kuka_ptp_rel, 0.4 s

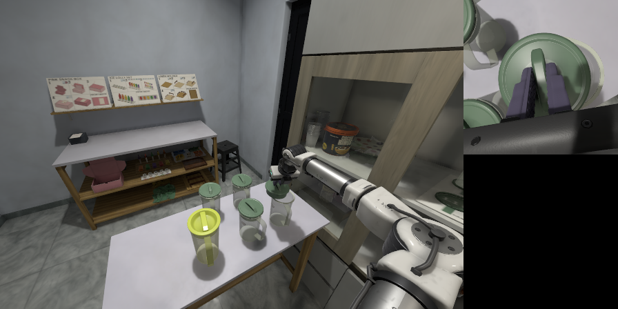R joints 49 100 -93 85 -87 62 16, 906 -27 990, 42 16 -89, 37 -93 1, 14. Torso joints 653. Base. Head 14 29. Camera 258 23 1472, 85 22 -48, 25 -97 0

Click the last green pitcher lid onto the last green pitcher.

PTP_REL {A1 1.30, A2 -1.58, A3 -0.39, A4 -2.34, A5 0.33, A6 -0.58, A7 -4.05}
GRIP(0.0)
